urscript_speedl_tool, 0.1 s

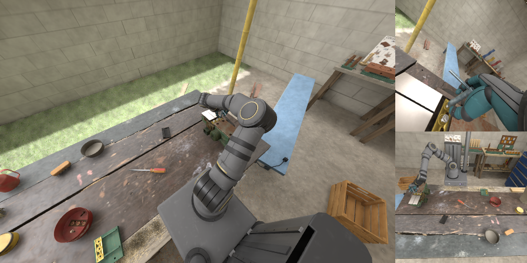R 148 585 598, 10 99 10, 91 -13 40, 27, tips 13 20 104, 20 59 105, 5 59 105. Base. Head -38 52. Camera 1560, 0 78 62, 100 0 0

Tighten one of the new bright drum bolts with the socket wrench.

speedl(in_tool([0.017, 0.013, -0.103, 0.35, -0.13, 0.00]), a=5)
rq_move(121)
set_thumb([0.000, -0.052, 0.000])
set_index([0.001, 0.055, 0.001])
set_middle([0.000, 0.052, 0.000])
set_base([0.000, 0.000, 0.00])
set_head([0.00, 0.00])
